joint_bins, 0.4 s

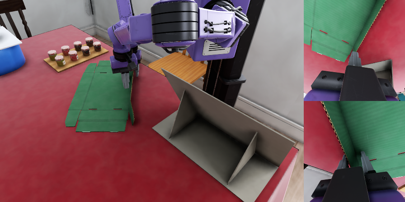R joints 114 19 40 124 -79 -50 34, 343 -93 28, 0 0 -100, 96 -27 0, 40. L joints 117 41 54 125 -61 -76 13, 387 132 128, 0 0 -100, -100 -10 0, 0. Torso joints 738. Base. Camera 409 842 649, -13 -74 -66, -98 18 0

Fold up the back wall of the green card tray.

150 148 142 126 175 103 91 109 96 98 151 88 126 154 99 0 128 128 128 128
